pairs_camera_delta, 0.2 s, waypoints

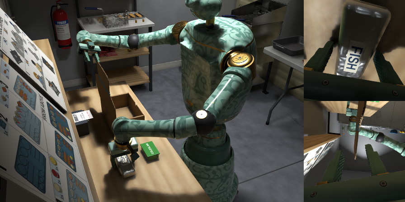R -295 -198 1435, 36 69 -62, 84 4 53, 40. L -120 255 1194, -7 74 67, -92 21 -32, 75. Base. Camera 867, 0 -85 -53

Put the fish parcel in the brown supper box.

R: position x=+0 y=+0 z=+0 | L: position x=+0 y=+0 z=+0 grip=-4
